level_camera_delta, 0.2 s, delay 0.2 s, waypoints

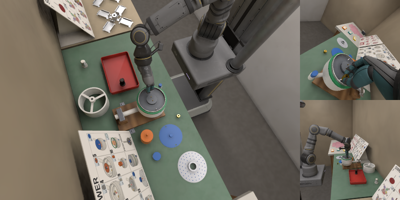R 27 648 326, 0 100 0, 22 0 -97, 7, tips 13 29 104, 20 49 106, 5 49 105. Base. Camera 804, 5 92 38, 100 -5 0

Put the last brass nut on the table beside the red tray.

R489432527500534499493t502513496i499494498m500494497 B499500500
